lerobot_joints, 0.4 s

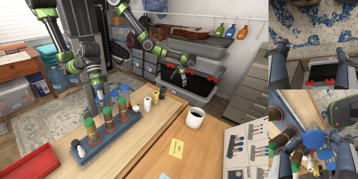R joints -14 9 117 -16 -88 -159, 534 -133 984, 0 1 -100, -98 20 0, 47, tips 0 -32 145, 12 32 147, -12 33 146. L joints 41 34 46 -26 -110 -43, 441 593 790, 0 0 -100, -100 0 0, 126, tips 0 75 145, 12 -74 147, -12 -74 147. Torso joints 658. Base. Camera 1014 -248 1383, -68 44 -59, 55 84 -1
{"right_j1.pos": -14.5, "right_j2.pos": 8.7, "right_j3.pos": 116.7, "right_j4.pos": -16.0, "right_j5.pos": -88.3, "right_j6.pos": -159.0, "right_grip.pos": 38, "right_thumb_x.pos": 0.0, "right_thumb_y.pos": -32.1, "right_thumb_z.pos": 144.5, "right_index_x.pos": 11.5, "right_index_y.pos": 32.4, "right_index_z.pos": 146.5, "right_middle_x.pos": -11.5, "right_middle_y.pos": 32.5, "right_middle_z.pos": 146.5, "left_j1.pos": 40.8, "left_j2.pos": 33.5, "left_j3.pos": 46.0, "left_j4.pos": -26.5, "left_j5.pos": -109.9, "left_j6.pos": -43.1, "left_grip.pos": 100, "left_thumb_x.pos": 0.0, "left_thumb_y.pos": 75.2, "left_thumb_z.pos": 145.4, "left_index_x.pos": 11.5, "left_index_y.pos": -74.1, "left_index_z.pos": 146.5, "left_middle_x.pos": -11.5, "left_middle_y.pos": -74.1, "left_middle_z.pos": 146.5, "t1.pos": 657.9, "forward.pos": 0.0, "left.pos": 0.0, "turn_left.pos": 0.0}

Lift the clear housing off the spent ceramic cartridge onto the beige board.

{"right_j1.pos": -14.6, "right_j2.pos": 7.4, "right_j3.pos": 115.9, "right_j4.pos": -16.1, "right_j5.pos": -86.1, "right_j6.pos": -158.6, "right_grip.pos": 26, "right_thumb_x.pos": 0.0, "right_thumb_y.pos": -15.5, "right_thumb_z.pos": 140.5, "right_index_x.pos": 11.5, "right_index_y.pos": 17.4, "right_index_z.pos": 143.0, "right_middle_x.pos": -11.5, "right_middle_y.pos": 17.6, "right_middle_z.pos": 143.0, "left_j1.pos": 40.8, "left_j2.pos": 33.6, "left_j3.pos": 45.9, "left_j4.pos": -26.5, "left_j5.pos": -109.8, "left_j6.pos": -43.1, "left_grip.pos": 100, "left_thumb_x.pos": 0.0, "left_thumb_y.pos": 75.2, "left_thumb_z.pos": 145.4, "left_index_x.pos": 11.5, "left_index_y.pos": -74.1, "left_index_z.pos": 146.5, "left_middle_x.pos": -11.5, "left_middle_y.pos": -74.1, "left_middle_z.pos": 146.5, "t1.pos": 657.9, "forward.pos": 0.0, "left.pos": 0.0, "turn_left.pos": 0.0}
